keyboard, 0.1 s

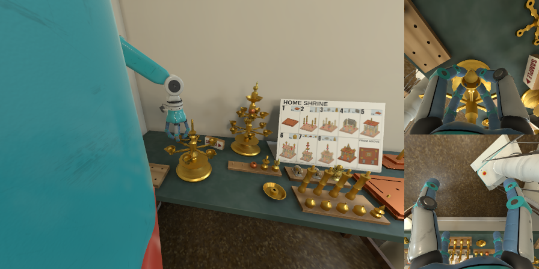R 248 170 -122, 0 100 0, -57 0 82, 126, tips 0 -73 123, 72 0 123, 0 72 123, -72 0 123. L -104 286 513, 0 100 0, -9 0 100, 26, tips 0 19 123, 21 0 123, 0 -21 123, -20 0 123. Base. Head 60 28. Camera 421, 0 47 88, 100 0 0

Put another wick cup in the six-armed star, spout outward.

L> x7 thumb 0 7 3 index 8 0 3 middle 0 -10 4 ring -9 0 4
